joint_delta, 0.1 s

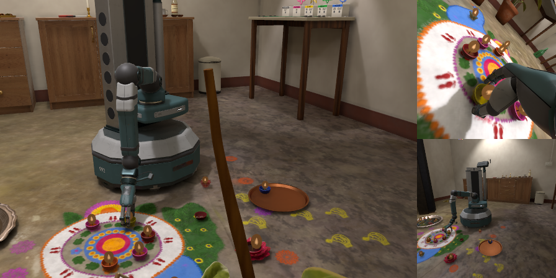R joints 55 70 110 -37 0, 354 -387 29, 0 0 -100, 58 -81 1, 63, tips 15 8 124, 21 85 126, 4 86 125. Torso joints 25. Base. Camera 1453 -1146 815, -63 71 -32, 75 66 0

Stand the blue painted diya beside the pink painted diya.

R500500500500500501t501500500i500501500m500500500
